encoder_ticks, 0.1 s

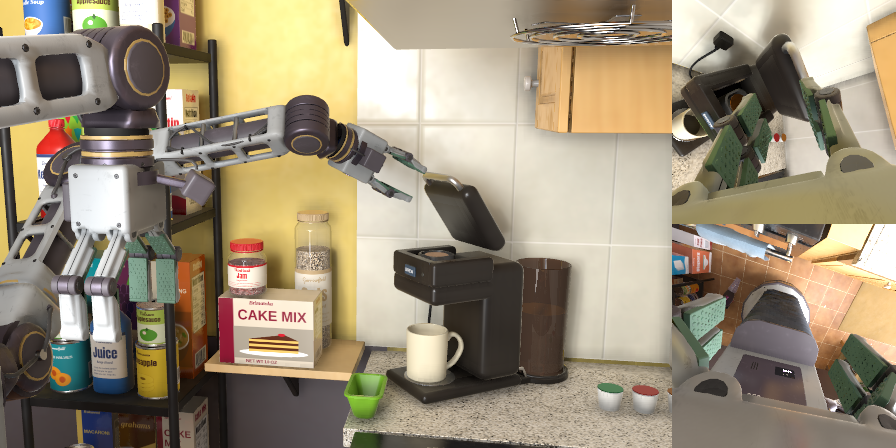R joints 151 18 -101 93 -32 98 -107, 351 34 340, 0 0 -100, 0 -100 0, 112. L joints 13 129 0 94 77 -59 -43, 561 686 415, 63 65 -42, 44 15 89, 45. Torso joints 230. Camera 654 -543 532, -17 97 -16, 98 17 0
3765,2258,896,3106,1679,3159,825,112,2193,3521,2051,3112,2927,1373,1562,45,230

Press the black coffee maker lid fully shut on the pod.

3765,2258,896,3106,1679,3159,825,112,2164,3525,2091,3061,2957,1365,1583,45,230
